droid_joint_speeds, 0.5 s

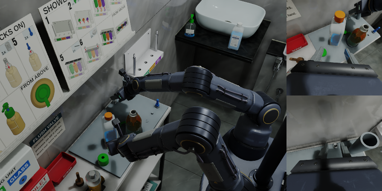R joints -43 72 -57 81 66 12 152, 702 -114 81, 70 -9 -71, -13 -99 0, 40. L joints -15 23 -24 117 74 21 67, 520 162 149, 57 -42 -71, -59 -81 1, 70. Torso joints 542. Base. Camera 100 729 1098, 34 -63 -70, -88 -48 1

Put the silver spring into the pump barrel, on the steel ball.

[0.02, 0.17, -0.08, -0.10, 0.04, 0.01, 0.18, 0.63, 0.00, 0.00, 0.00, 0.00, 0.00, 0.00, 0.00, 0.36, 0.000, 0.000, 0.000, 0.000]
